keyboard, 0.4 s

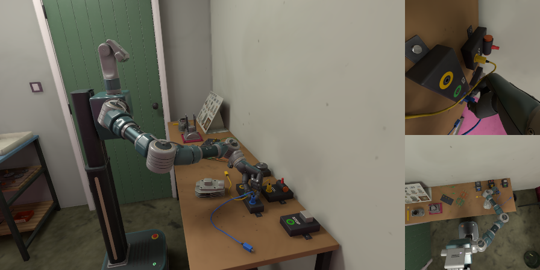R 171 526 716, -17 55 -82, 98 14 -11, 0, tips 13 38 123, 15 61 126, 7 45 63, -10 43 56, -22 42 51. Base. Camera 581, -2 35 94, 100 5 0

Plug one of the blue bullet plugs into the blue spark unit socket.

> a1 f4 i1 j3 thumb 1 5 -4 index 2 -5 -4 middle 0 0 -1
